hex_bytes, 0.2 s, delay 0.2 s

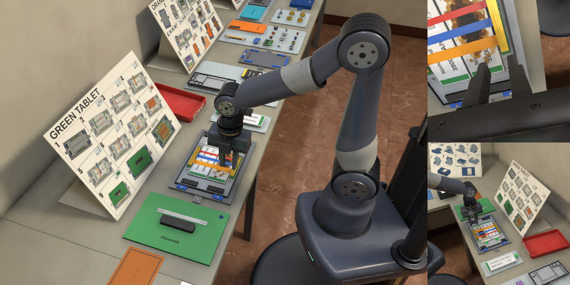R 42 825 805, 0 100 -1, 94 0 -33, 25. Camera 1673, 0 68 73, 100 0 0

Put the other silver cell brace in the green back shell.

9A981E814800800800C66
